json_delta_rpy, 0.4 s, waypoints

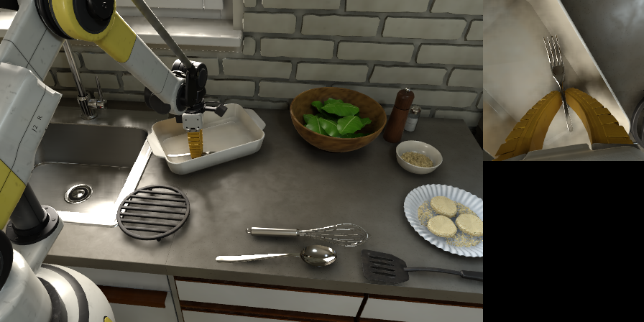R 196 610 921, 0 0 -100, 13 -99 0, 6. Camera 411 -208 1620, -8 75 -65, 99 10 0

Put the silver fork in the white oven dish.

{"arm": {"position": {"x": 0.0, "y": 0.5, "z": -1.7}, "grip": 0.15}}
